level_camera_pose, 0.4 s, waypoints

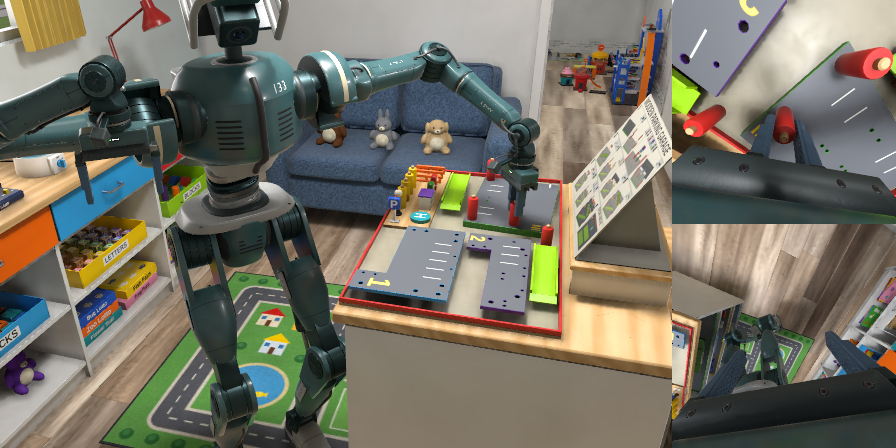R -397 453 1030, -1 100 0, -95 -1 -32, 110. L 446 728 1466, -1 100 -1, -22 1 98, 26. Base. Camera 800, -1 46 89, 100 3 0
R401613508499600500405499468110 L611682617499600499478501598026 B500500500

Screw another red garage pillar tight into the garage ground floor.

R401613508500600499406499467110 L611682616500600499532501595018
